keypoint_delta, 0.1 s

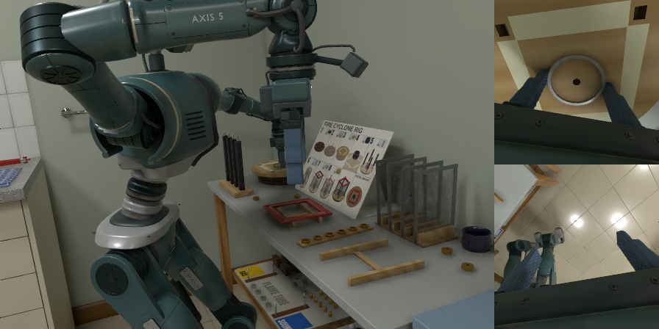R 61 141 580, 0 100 0, -16 0 -99, 110. L 119 426 1794, 1 100 0, 2 0 -100, 80. Base. Camera 1251, -2 23 97, 100 8 0

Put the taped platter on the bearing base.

R500500499 L500502500500500510500500490 B500500500
